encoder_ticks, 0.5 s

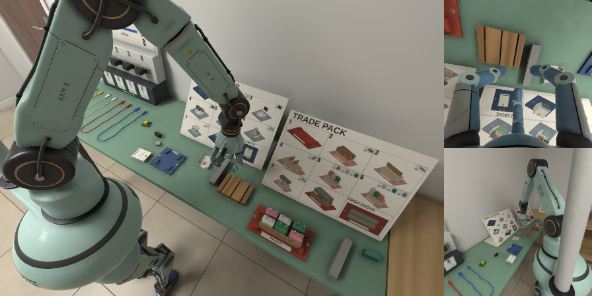R joints 38 29 113 3 35 -111, 351 -281 951, -2 0 -100, 32 95 -1, 48, tips 0 -32 146, 28 16 147, -28 16 146. Torso joints 322. Base. Camera -69 -494 1537, 59 34 -73, 52 -86 2
2479,2380,3338,2077,2451,780,48,0,-32,146,28,16,147,-28,16,146,322,0,0,2048

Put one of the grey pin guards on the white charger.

2414,2404,3382,2094,2376,604,48,0,-32,146,28,16,147,-28,16,146,322,0,0,2048
